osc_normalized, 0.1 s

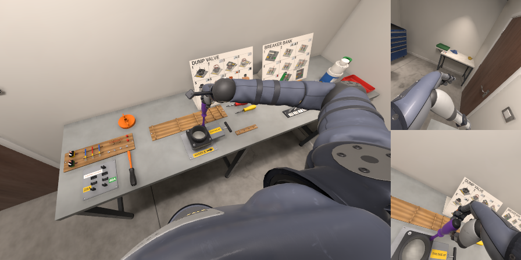R 521 -244 1119, 9 2 -100, 97 -23 9, 19, tips 12 31 123, 25 66 126, 6 63 125, -11 43 56, -22 42 51. L 397 404 1463, 74 40 -54, 48 -88 0, 96, tips 15 12 123, 21 -106 124, 4 -106 125, -13 -107 122, -28 -104 102. Base. Head -22 57. Camera 114 -26 1615, 50 -21 -84, -38 -92 0

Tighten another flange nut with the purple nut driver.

[-0.003, -0.001, 0.000, -0.002, -0.001, -0.159, 0.91, 0.000, 0.000, 0.000, 0.000, 0.000, 0.000, 0.000, 0.000, 0.000, 0.000, 0.000, 0.000, 0.000, 0.000, 0.000, 0.000, 0.000, 0.000, 0.000, 0.000, 0.000, -1.00, 0.000, 0.000, 0.000, 0.000, 0.000, 0.000, 0.000, 0.000, 0.000, 0.000, 0.000, 0.000, 0.000, 0.000, 0.000, 0.000, 0.000, 0.000, 0.000, 0.000]
